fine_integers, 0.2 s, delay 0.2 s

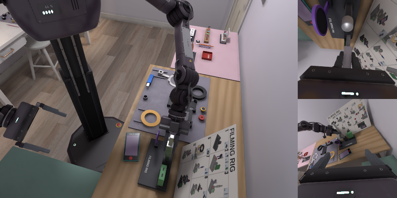R 381 -164 291, 50 71 -50, 60 -70 -39, 110. L 562 178 149, 50 -51 -70, 72 69 0, 24. Base. Camera 807 -78 833, -56 35 -75, 50 86 3
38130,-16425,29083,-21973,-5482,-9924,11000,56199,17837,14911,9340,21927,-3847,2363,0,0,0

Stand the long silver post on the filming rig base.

38120,-16423,29090,-21970,-5496,-9945,11000,56099,17904,13921,9354,21952,-3830,1041,-20,8,1
